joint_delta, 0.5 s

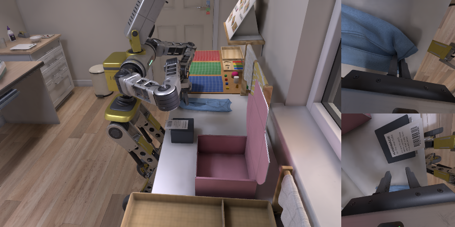R joints 97 44 -87 142 -90 93 -170, 290 -130 162, 17 -1 -98, -98 4 -17, 40. L joints 72 42 -97 138 67 -90 6, 258 131 23, 1 5 -100, -100 1 -1, 6. Torso joints 334. Base. Camera 442 -1194 810, -17 82 -55, 99 16 -6

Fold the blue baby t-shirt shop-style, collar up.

R500500500500499500500500 L544499549504581472492495 B500500500
